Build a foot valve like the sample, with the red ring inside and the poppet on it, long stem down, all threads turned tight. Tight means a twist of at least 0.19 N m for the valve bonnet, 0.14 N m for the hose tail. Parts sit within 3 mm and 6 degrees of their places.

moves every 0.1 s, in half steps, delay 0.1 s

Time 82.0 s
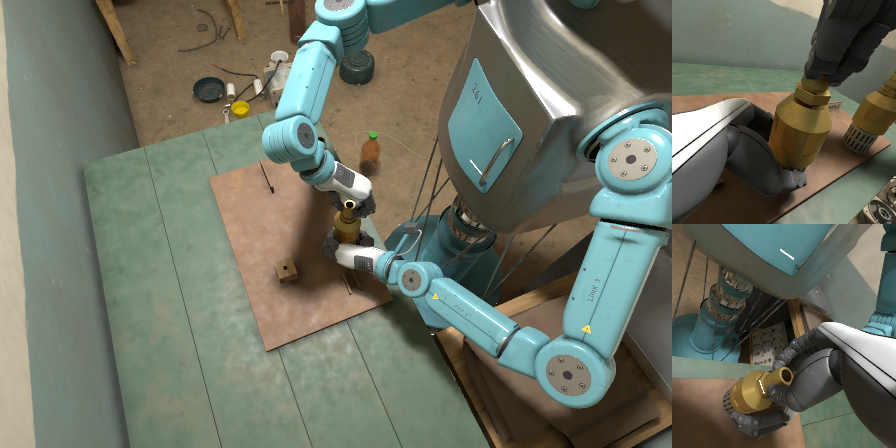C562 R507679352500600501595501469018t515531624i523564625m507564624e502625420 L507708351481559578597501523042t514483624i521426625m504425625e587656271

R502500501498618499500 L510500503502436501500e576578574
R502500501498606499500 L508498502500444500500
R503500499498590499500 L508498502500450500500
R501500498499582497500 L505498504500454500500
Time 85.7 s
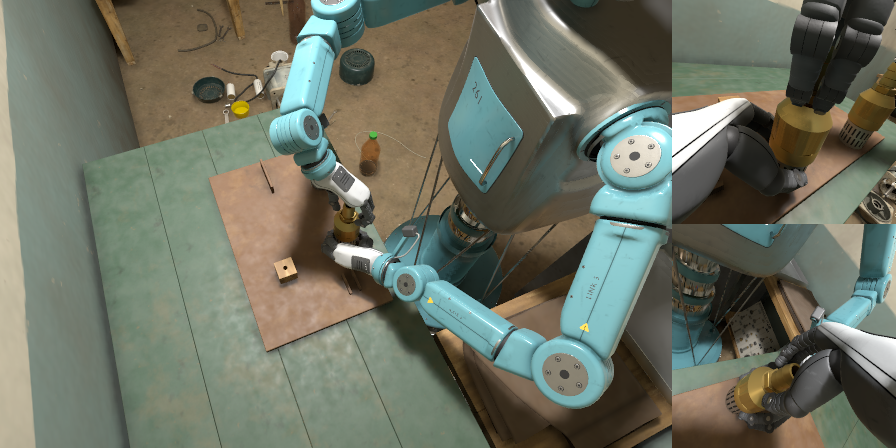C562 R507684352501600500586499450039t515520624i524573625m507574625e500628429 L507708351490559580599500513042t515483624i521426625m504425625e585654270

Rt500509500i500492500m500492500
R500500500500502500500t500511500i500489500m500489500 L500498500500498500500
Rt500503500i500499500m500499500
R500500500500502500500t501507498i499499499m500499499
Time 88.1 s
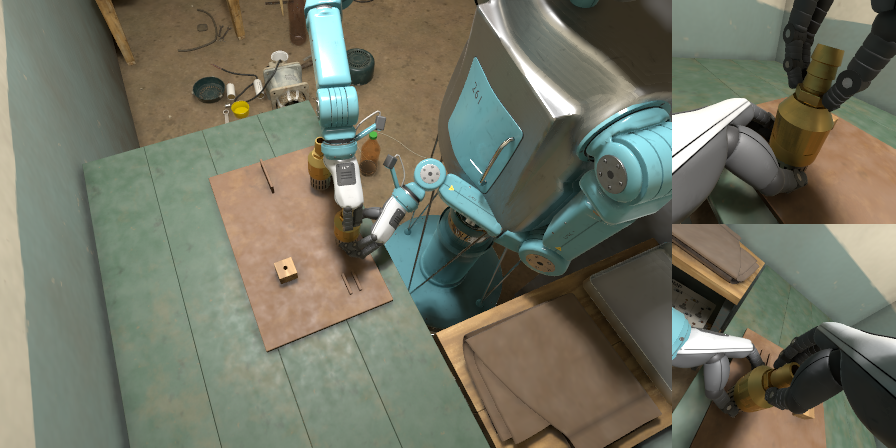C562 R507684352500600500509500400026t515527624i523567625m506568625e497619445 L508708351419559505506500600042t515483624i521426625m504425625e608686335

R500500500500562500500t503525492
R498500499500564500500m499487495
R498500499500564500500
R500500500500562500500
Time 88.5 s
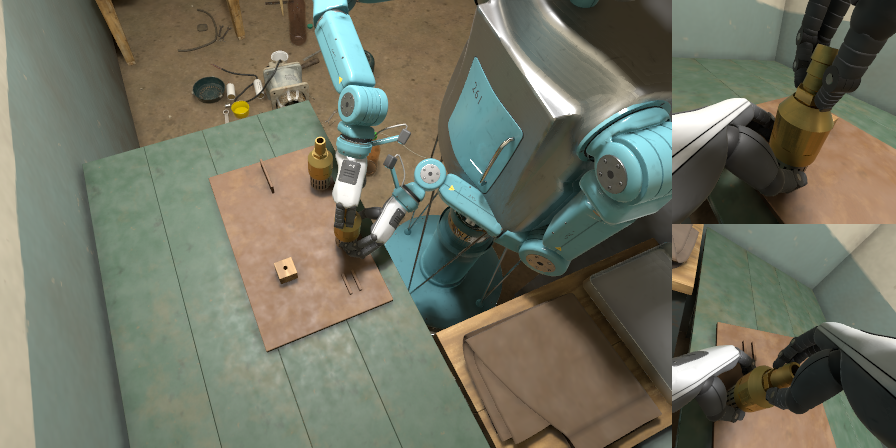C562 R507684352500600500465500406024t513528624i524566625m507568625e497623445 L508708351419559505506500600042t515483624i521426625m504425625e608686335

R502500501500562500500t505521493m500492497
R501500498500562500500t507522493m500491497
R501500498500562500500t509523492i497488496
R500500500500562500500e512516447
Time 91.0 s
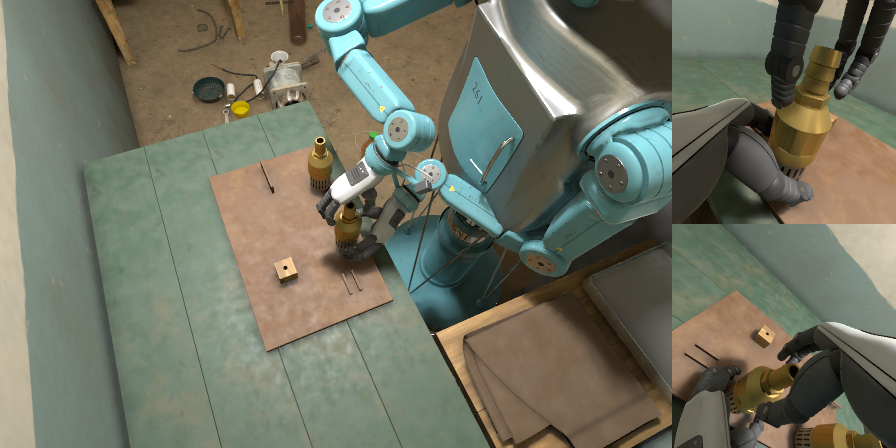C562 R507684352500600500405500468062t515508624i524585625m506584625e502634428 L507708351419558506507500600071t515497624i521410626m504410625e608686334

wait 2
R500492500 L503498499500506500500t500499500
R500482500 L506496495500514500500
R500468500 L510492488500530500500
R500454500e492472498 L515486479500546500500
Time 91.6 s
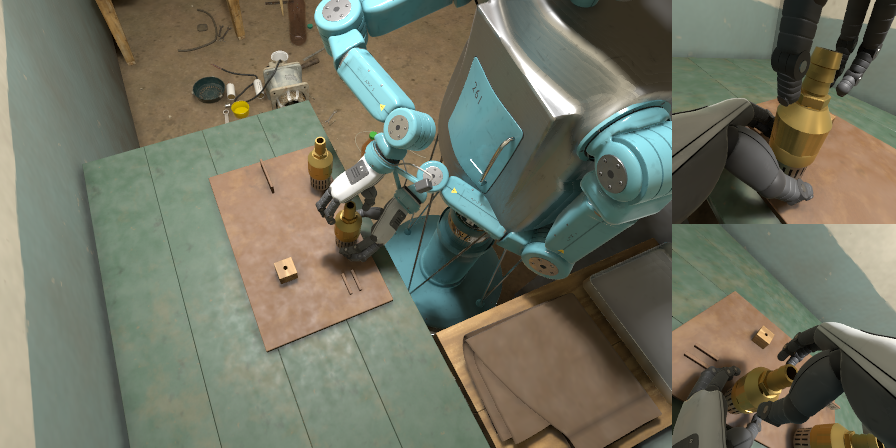C562 R507683352500600500405500468061t515509624i524585625m506584625e502633428 L508708351420559510512500599070t515496625i521410626m504410625e610686332

R493444508494500498500e488470519 L522476471500556500500
R485444522483500495500e484480552 L530466463500560500500e527460347
R469452545468502490500e485498602 L537454455500554500500e524440342
R452462567454502486500e497514652 L540442445500544500500e522422350
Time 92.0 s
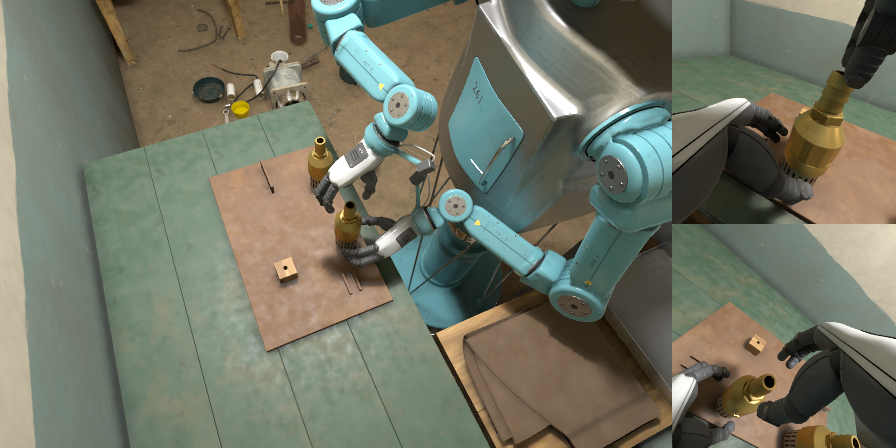C562 R505672354502600494405500468061t515509624i524585625m506584625e500628432 L513703347429559538547500588070t515496625i521410626m504410625e617681307

R445468577447502483500e519522680 L536446451500534500500e517420379
R446472580445502483500e541522678 L528460465500522500500e512434416
R455478565452504485500e548514643 L517478480500512500500
R467486546467502492500 L507492492
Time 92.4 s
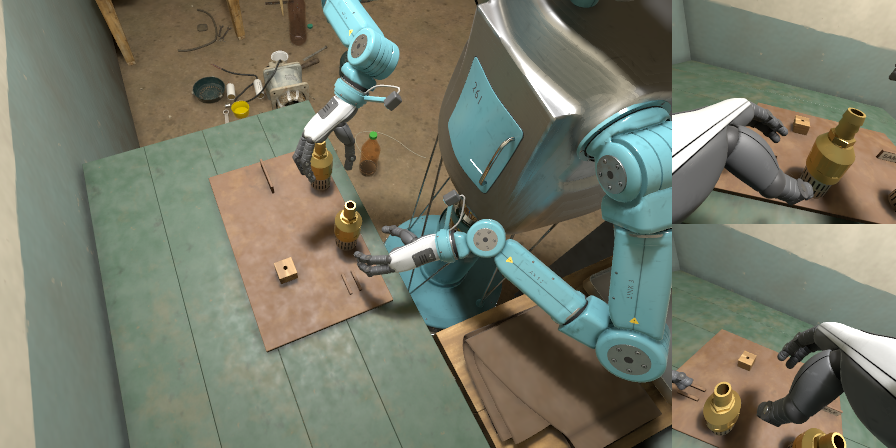C562 R495664367513590460405500470061t515509624i524585625m506584625e502632466 L521693338441559555568500573070t515496625i521410626m504410625e621666281

R482492526482502497500
R493498510492500498500
hold
hold
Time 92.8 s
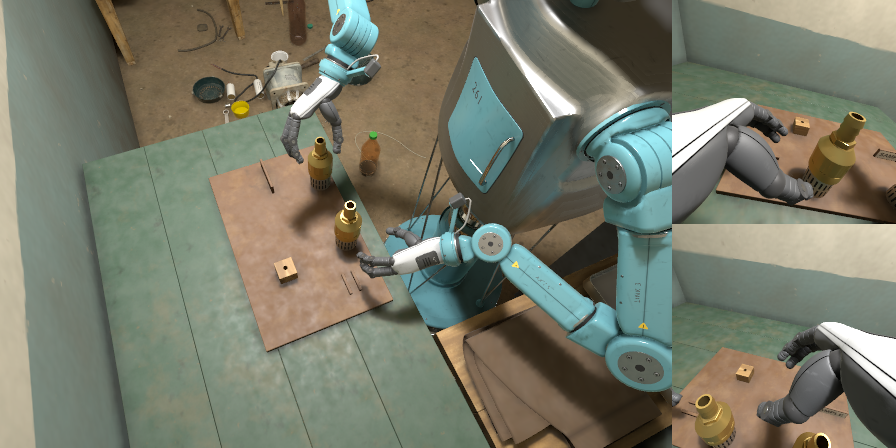C562 R491662373517582445404500471061t515509624i524585625m506584625e508632480 L522691337442559557570500572070t515496625i521410626m504410625e621664279

hold
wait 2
L499500496
hold
hold
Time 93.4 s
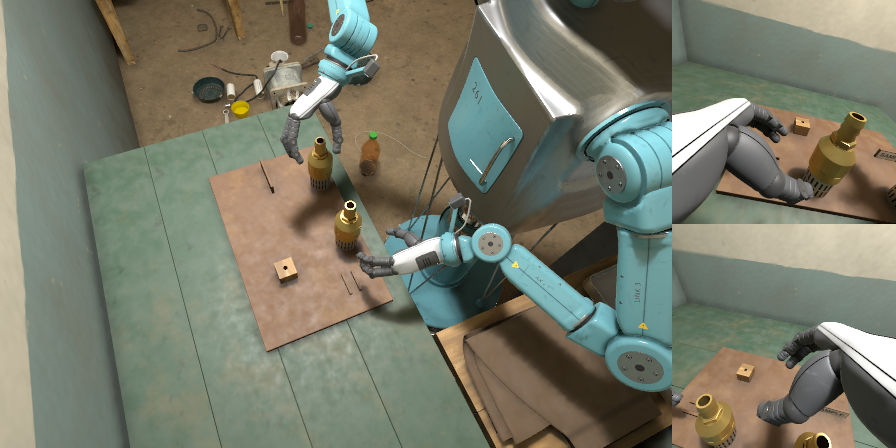C562 R491662373517582445404500471061t515509624i524585625m506584625e508633480 L522692337442559556570500572070t515496625i521410626m504410625e621664279

hold
hold
hold
hold
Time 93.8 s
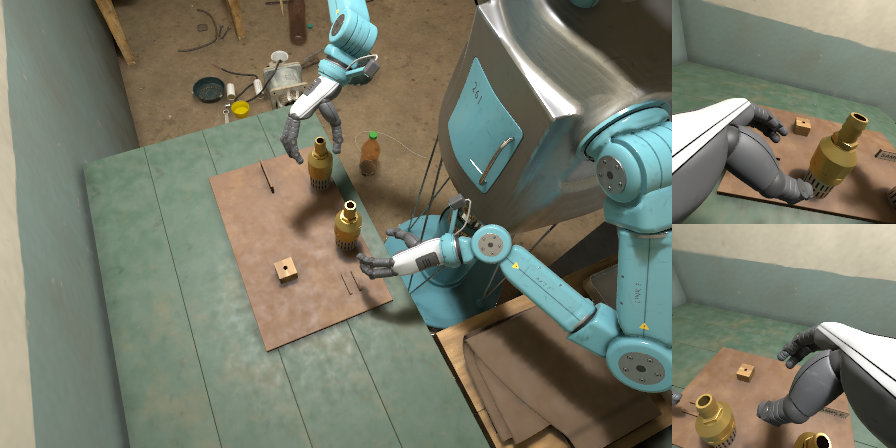C562 R491662373517582445404500471061t515509624i524585625m506584625e508633480 L522692337442559556570500572070t515496625i521410626m504410625e621663278

hold
hold
hold
hold
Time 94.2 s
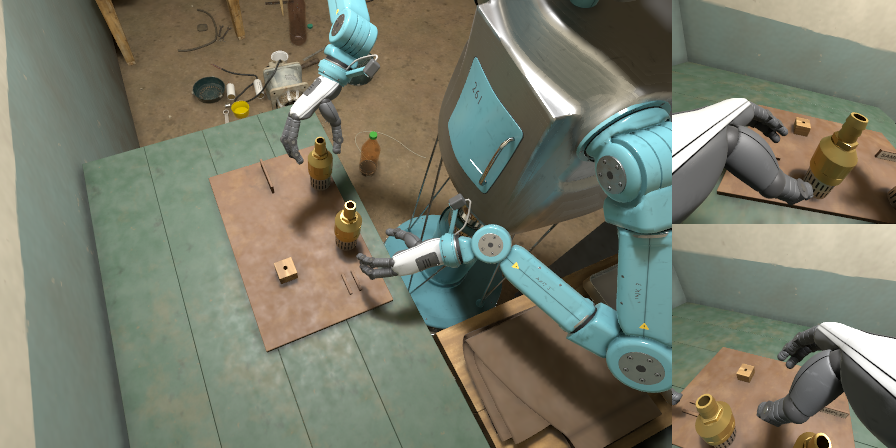C562 R491662373517582445404500471061t515509624i524585625m506584625e508633480 L522692337442559556570500572070t515496625i521410626m504410625e621663278

done
